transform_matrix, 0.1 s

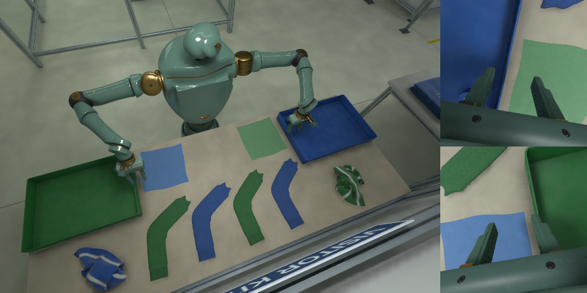R 449 -431 143, 42 0 -91, 0 -100 0, 50. L 425 456 131, 10 0 -99, 0 -100 1, 54. Base. Camera 850 -190 1094, -42 19 -89, 33 94 4
right matrix: 0.909 0.003 0.417 0.449 0.003 -1.000 0.001 -0.431 0.417 0.000 -0.909 0.143; gripper: 0.050
left matrix: 0.995 0.000 0.103 0.425 0.001 -1.000 -0.005 0.456 0.103 0.005 -0.995 0.131; gripper: 0.054
base: 0.000 0.000 0.000

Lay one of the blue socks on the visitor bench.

right matrix: 0.909 0.003 0.417 0.449 0.003 -1.000 0.002 -0.431 0.417 -0.001 -0.909 0.143
left matrix: 0.990 0.001 0.138 0.464 0.002 -1.000 -0.003 0.428 0.138 0.003 -0.990 0.138; gripper: 0.051
